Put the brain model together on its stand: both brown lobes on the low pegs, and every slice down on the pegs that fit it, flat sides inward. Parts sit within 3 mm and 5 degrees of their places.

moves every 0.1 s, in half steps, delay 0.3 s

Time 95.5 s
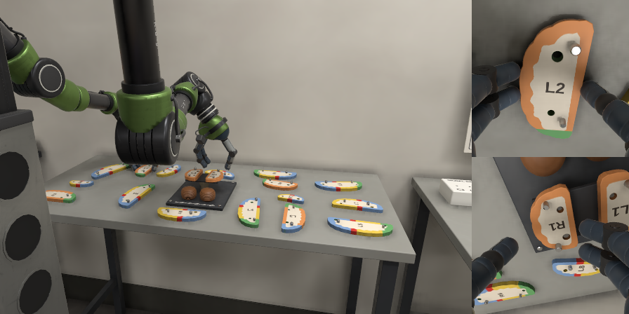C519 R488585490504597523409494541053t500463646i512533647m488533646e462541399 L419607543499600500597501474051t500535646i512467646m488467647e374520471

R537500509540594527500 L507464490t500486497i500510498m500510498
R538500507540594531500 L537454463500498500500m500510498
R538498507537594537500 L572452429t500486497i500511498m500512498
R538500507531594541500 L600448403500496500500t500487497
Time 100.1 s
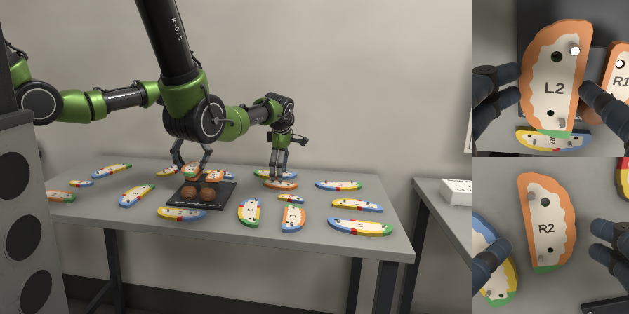C519 R538599506499600499463499407067t500457645i512541647m488541646e481535420 L468588496498600500598501479048t500533645i512467646m488467647e385531443

L498512498
L498512498
L498510498
hold
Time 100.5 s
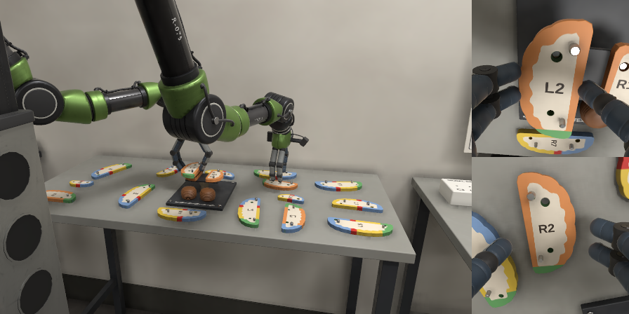C519 R538599506499600499463499407067t500457645i512541647m488541646e481535420 L468590496498600500598502478048t500533645i512467646m488467647e386530444

hold
hold
R498512498 Lt500494499i500506499m500506499
R498528498 Lt500501500i500501500m500501500
R498538498 Lt500501500i500498500m500498500
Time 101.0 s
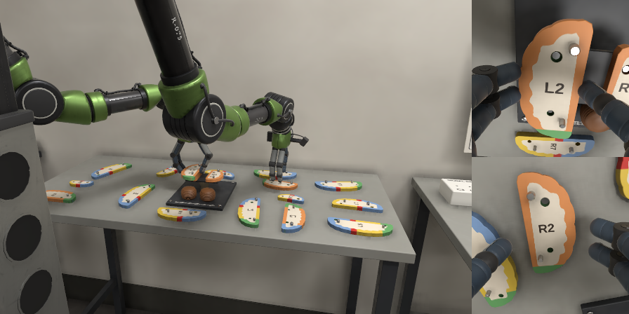C519 R538599506499600499463499407067t500457645i512541647m488541646e481535420 L468591496498600500598502478048t500533645i512467646m488467647e386530444

R498540500t500504500i500496500m500496500 L498494498t500502500i500497500m500497500
R498534500t500505500i500495500m500495500 L496478498t500503500i500496500m500496500
R496524500t500505500i500495500m500495500 L490458499500498500500t500505500i500496500m500496500
R496512498t500505500i500495500m500495500 L456438503500492500500
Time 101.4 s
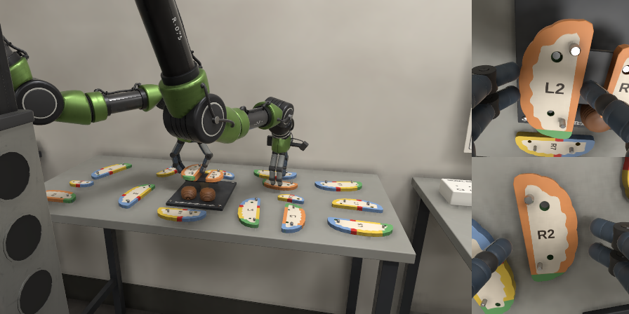C519 R538603506499600499463499407067t500458645i512541647m488541646e481535421 L468591496498600500598502478052t500535645i512466646m488466647e386530444

Rt500505500i500495500m500495500 L413430507500484498500
Rt500505500i500495500m500495500 L369444510500476498500
Rt500505500i500495500m500495500 L339470511500472498500t500504500i500496500m500496500
R498498498t500500499i500495500m500501500 L325502512500468500500t500505500i500495500m500495500
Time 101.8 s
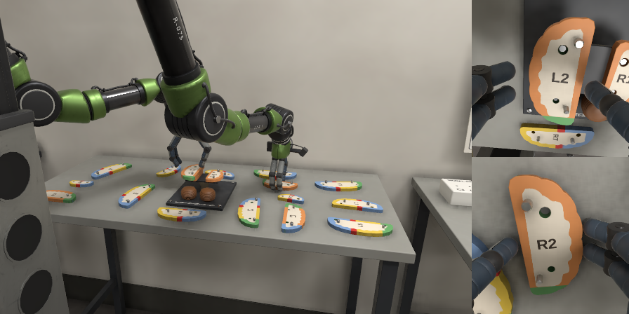C519 R538607506499600499463499407055t500463646i512535647m488535646e481535421 L465585496498600500598502480060t500539645i512462646m488462647e385531443

R498494498t500505499i500497499m500497499 L321528512500468500500
R498478498t500510498i500494499m500493499 L321544512500468500500
R492458497500494500500t500515497i500491498m500490498 L323552512500468500500
R467432491500470500500 L323554512500468500500i500499500
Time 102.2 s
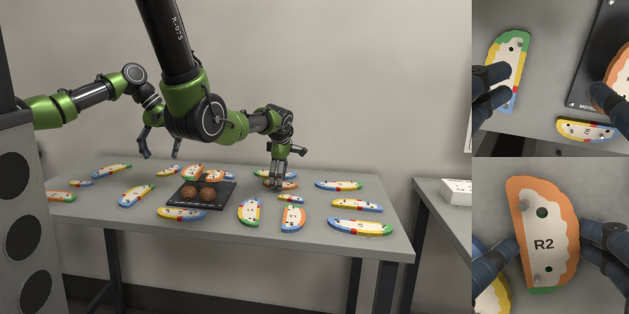C519 R538607505499600499463499407051t500464645i512532647m488533646e481535421 L440580499499600500600501496068t500543645i512458646m488458647e370537435

R439414483500442500500i500489498m500489498 L323556510500468502500
R416410475500418500500 L321556510502468502500
R402414472500404500500 L327554511502468502500
R396426472500398500500 L357544509502474500500
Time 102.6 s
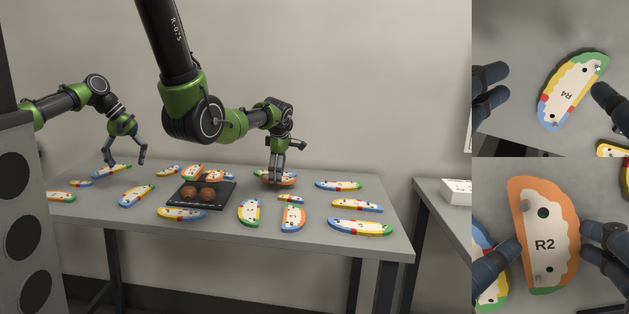C519 R535601505499600499470499404049t500467645i512532647m488532646e480535420 L413589501500600499599500513070t500544645i512457646m488457647e357540423

R394438472500396500500 L397532506502480500500
R394458472500396502500 L440520503
R396474472500396502500
R396488470500396502500
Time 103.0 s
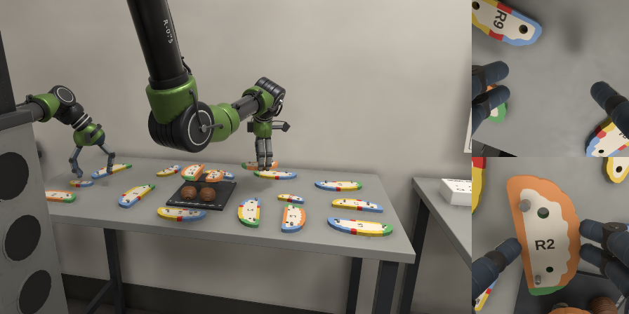C519 R520588501501600499520498402049t500467645i512532647m488532646e475538414 L387596503501600500596499529070t500544645i512457646m488457647e353541414

R394494470500396502500 L496500498500500502500
R394496470500396502500 L498500498
R398500470498400502500
R419516478498420502500
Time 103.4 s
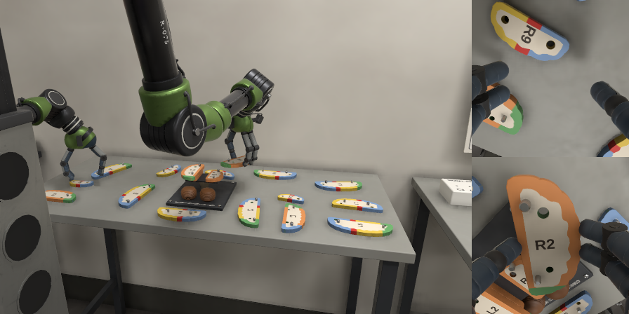C519 R504584496502600499570498429049t500467645i512532647m488532646e472539411 L382598503500600500595500532070t500544645i512457646m488457647e353541412

R447530486500448502500
R473530492500472502500
hold
hold
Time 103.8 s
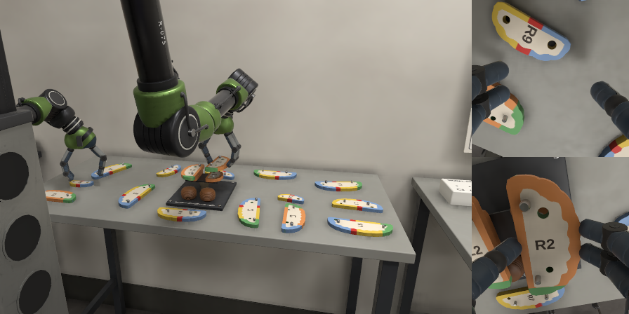C519 R490584493502600500595498468049t500467645i512532647m488532646e469539410 L382598503500600500595500532070t500544645i512457646m488457647e353541412

hold
hold
hold
hold
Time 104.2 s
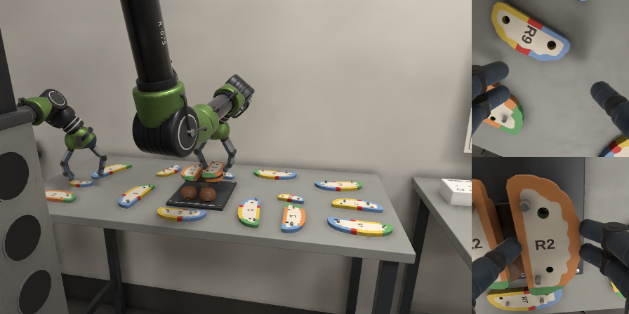C519 R487588492501600500598499480049t500467645i512532647m488532646e468539409 L382598503500600500595500532070t500544645i512457646m488457647e353541412

hold
R500500498
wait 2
R502498498
R504500498498500498500
R506500498
hold
R502500498
R500504498500498500500
R500508498
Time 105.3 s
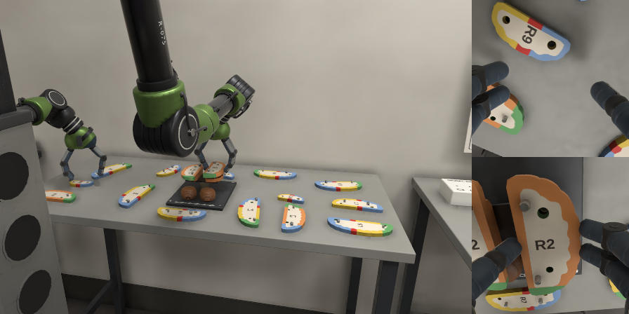C519 R488588492502600499598498480049t500467645i512532647m488532646e468539410 L382598503500600500595500532070t500544645i512457646m488457647e353541412

R500512498
R500512498
R498512498
R498510498
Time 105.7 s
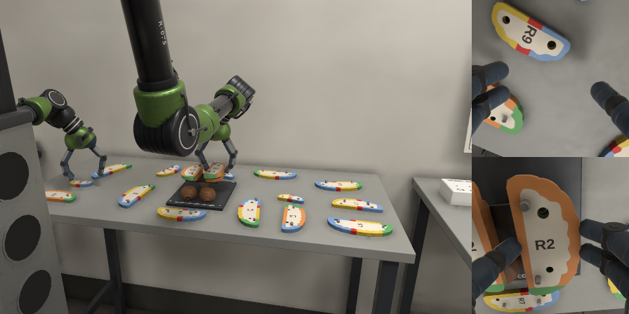C519 R488589492502600499598498480049t500467645i512532647m488532646e469539410 L382598503500600500595500532070t500544645i512457646m488457647e353541412

hold
R500502498
hold
hold
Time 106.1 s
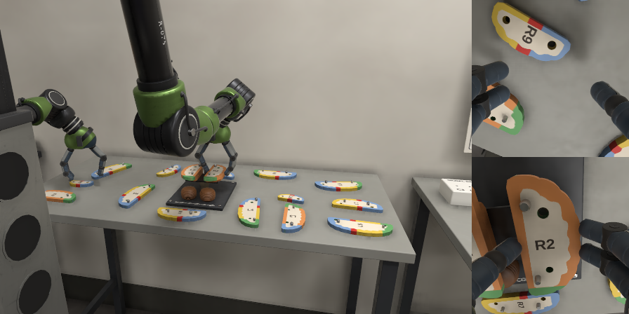C519 R488591492502600499598498480049t500467645i512532647m488532646e469539410 L382598503500600500595500532070t500544645i512457646m488457647e353541412

Rt500506499i500494499m500495499
Rt500501500i500499500m500499500
Rt500499500i500502500m500502500
Rt500498500i500503500m500503500
Rt500497500i500504500m500504500
Rt500496500i500504500m500504500
Rt500497500
Ri500502500
R498496498
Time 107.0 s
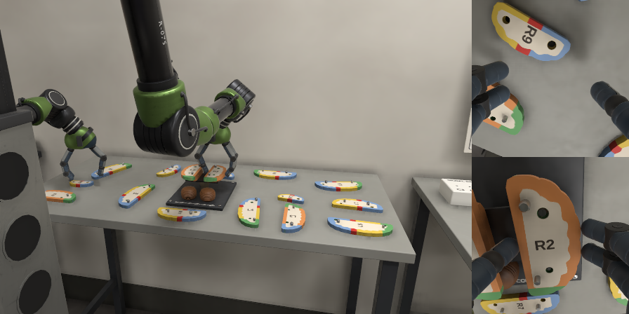C519 R488591492502600499598498480054t500464645i512535647m488535646e469539410 L382598503500600500595500532070t500544645i512457646m488457647e353541412

Ri500501500
R498480498
R500454498502500502500
R500426498t500494501i500506500m500506501
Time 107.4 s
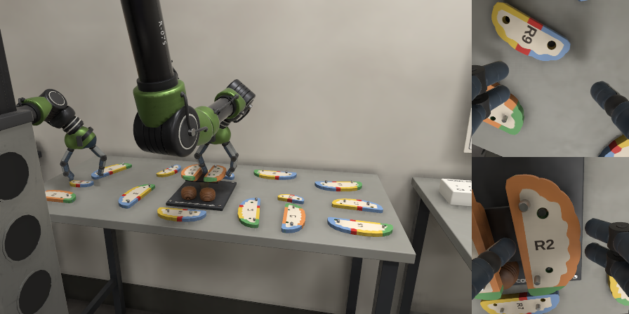C519 R488591492502600499598498480060t500461645i512538647m488538646e469539410 L382598503500600500595500532070t500544645i512457646m488457647e353541412

R500412500502500504500
R500422498
R500450498m500502500
hold
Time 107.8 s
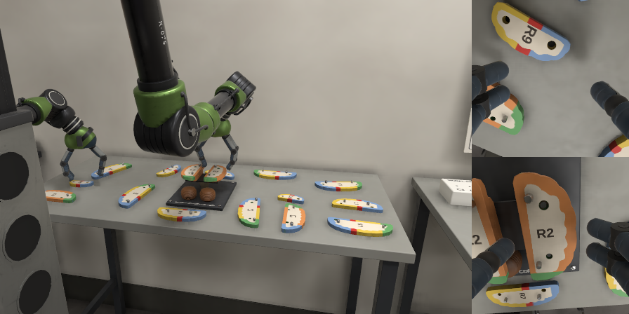C519 R488584492501600500598499480066t500458645i512541647m488540647e469539410 L382598503500600500595500532070t500544645i512457646m488457647e353541412

hold
R500496498
hold
R500496498
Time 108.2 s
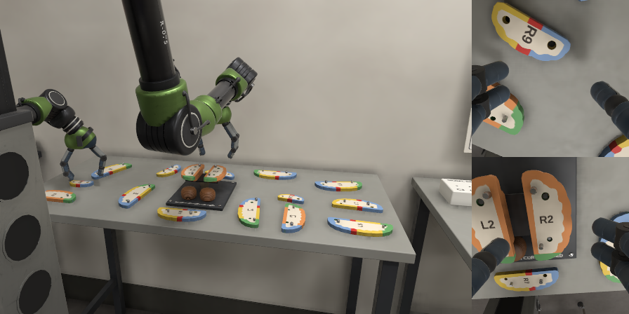C519 R488576492500600500598500480071t500455646i512543647m488543647e470539412 L382598503500600500595500532070t500544645i512457646m488457647e353541412

R498488498e500490500 L500488498e500490502
R498472498e500474500 L500472498e500474502
R498452498e500458500 L500452498e500458502
R500438498e502448502 L498438498e500448502
R500434498e502444502 L498436498e500444502
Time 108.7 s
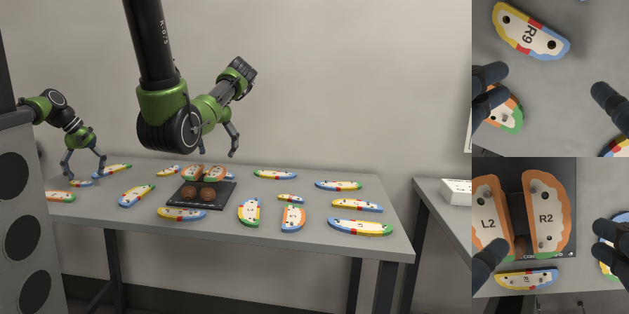C519 R488575492500600500598500480071t500455646i512543647m488544647e470539412 L382598503500600500595500532070t500544645i512457646m488457647e353540412

R500438498e502442502 L498438498e500444502
R498450498e500444500 L500450498e500444502
R498468498e500458498 L500468500e500456502
hold
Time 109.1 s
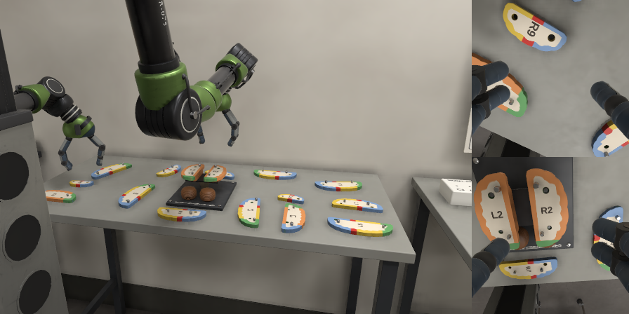C519 R488566492500600500598500481071t500455646i512543647m488544647e470531412 L382588503500600500595500532070t500544645i512457646m488457647e353533412

hold
hold
hold
R500498498 B499498500
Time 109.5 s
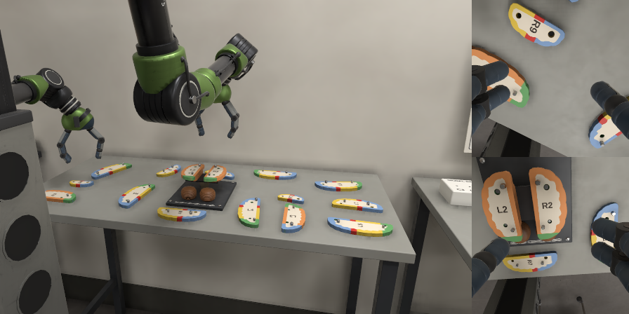C519 R488561492500600500598500480071t500455646i512543647m488544647e470524412 L382584503500600500595500532070t500544645i512457646m488457647e353526412

B493489499
B486476499
B478464499
B473455498
B470450497
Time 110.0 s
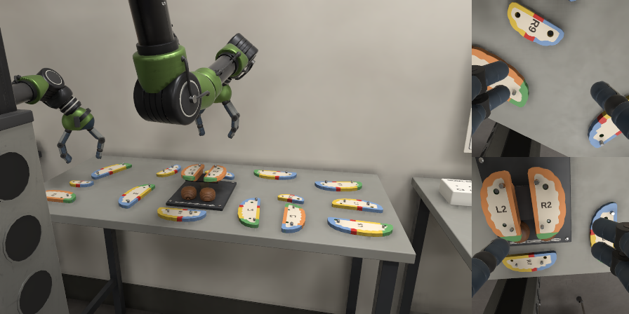C519 R489561491501600499598499480071t500455646i512543647m488544647e471524410 L383584503500600500595500532070t500544645i512457646m488457647e354526411

B470449497
B471452498
L494502504 B475459498
B482469499
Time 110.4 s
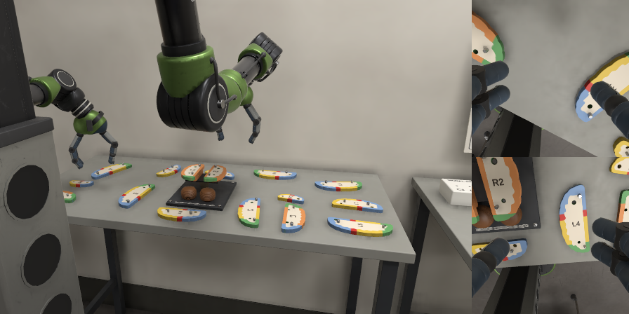C519 R506561475500600500598500480071t500455646i512543647m488544647e486524396 L399583488500600500595500532070t500544645i512457646m488457647e370526397

B489482499
hold
hold
hold
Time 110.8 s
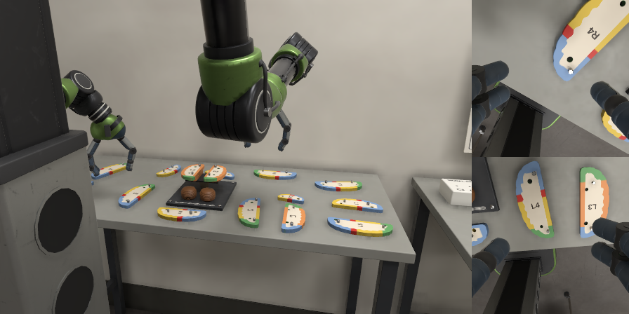C519 R522561460500600500598500479071t500455646i512543647m488544647e502524382 L416583474499600500595500531070t500544645i512457646m488457647e385526383

hold
hold
hold
hold
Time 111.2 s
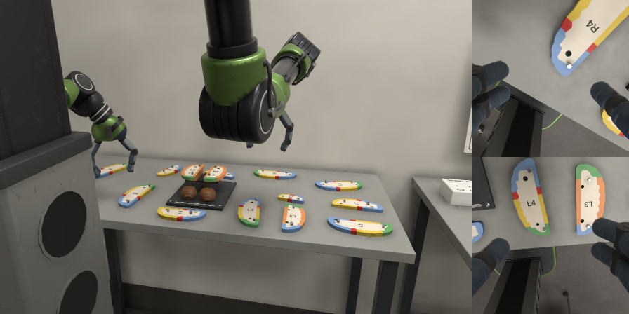C519 R522561460500600500598500479071t500455646i512543647m488544647e503524380 L416584473500600500595500531070t500544645i512457646m488457647e386526382

hold
hold
R498502498508494497500 L478506504500490500500
R500504494519486493500 L455512509500476500500
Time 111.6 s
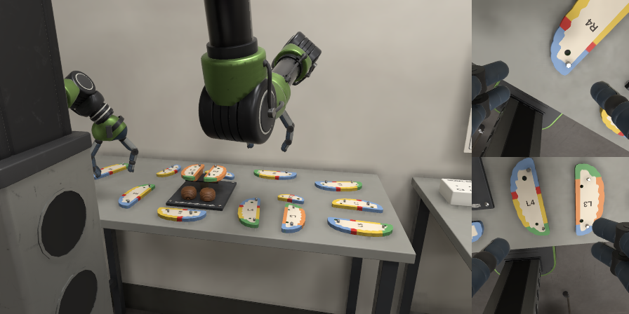C519 R523561460500600500598500479071t500455646i512543647m488544647e503524380 L417583473500600500595500531070t500544645i512457646m488457647e386526382

R505512488533468487500 L410524519500448500500
R507520485546450478500 L367534528500424500500
R511528485549434470500 L337542537500408502500
R511532485547424462500 L322546540500400502500
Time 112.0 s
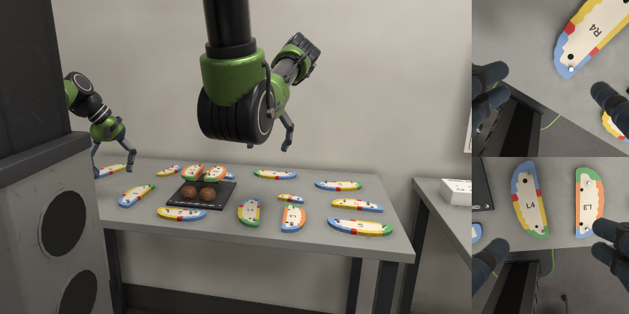C519 R523561460501600503598499482071t500455646i512543647m488544647e503524378 L414584474500600500594500535070t500544645i512457646m488457647e386526381

R513536485535418457500 L316548544500396502500
R515538485526412452500 L322548542500398502500
R517540487514410447500 L353542535500416504500
R517540487502408446500 L394534524500440504500
